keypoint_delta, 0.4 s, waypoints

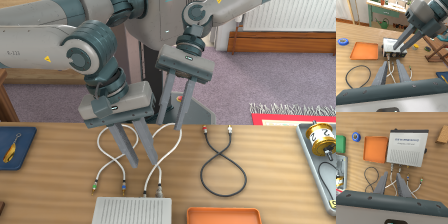R -50 520 409, 29 95 -13, -95 30 2, 32. L 3 511 505, -26 57 -78, -94 -34 7, 32. Camera 677, 0 69 73, 100 0 0

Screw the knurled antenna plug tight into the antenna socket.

done
